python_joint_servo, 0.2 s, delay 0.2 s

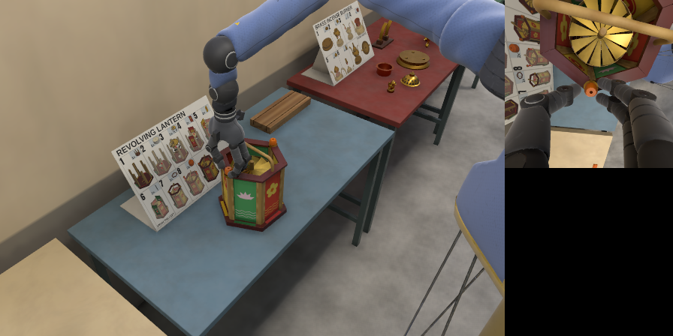R joints 102 71 -118 108 -73 -2 -12, 635 -546 245, 0 0 -100, -74 67 0, 27, tips 0 -25 177, 15 24 178, -15 24 178. Torso joints 838. Base. Camera 665 435 1078, -8 -75 -65, -99 11 0
arm.servo_j([1.789, 1.236, -2.064, 1.894, -1.277, -0.032, -0.202])
arm.gripper.move(0.027)
arm.move_thumb(0.000, -0.025, 0.177)
arm.move_index(0.015, 0.024, 0.178)
arm.move_middle(-0.015, 0.024, 0.178)
torso.move(0.838)
base.move(0.000, 0.000, 0.000)

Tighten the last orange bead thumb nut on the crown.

arm.servo_j([1.797, 1.227, -2.083, 1.897, -1.265, -0.037, -0.902])
arm.gripper.move(0.026)
arm.move_middle(-0.015, 0.023, 0.178)
torso.move(0.841)
